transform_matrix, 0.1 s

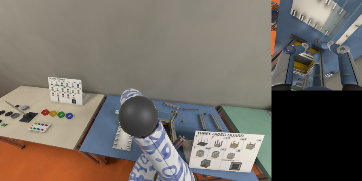R 389 240 204, -2 -1 -100, 100 0 -2, 28, tips 0 -22 146, 19 11 146, -19 11 146. Base. Camera 22 164 853, 73 12 -67, 16 -99 0
matrix: -0.005 1.000 -0.016 0.389 1.000 0.005 -0.014 0.240 -0.014 -0.016 -1.000 0.204; gripper: 0.028; thumb: 0.000 -0.022 0.146; index: 0.019 0.011 0.146; middle: -0.019 0.011 0.146
base: 0.000 0.000 0.000

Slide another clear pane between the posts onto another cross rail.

matrix: -0.010 1.000 -0.005 0.402 1.000 0.010 -0.004 0.295 -0.004 -0.005 -1.000 0.180
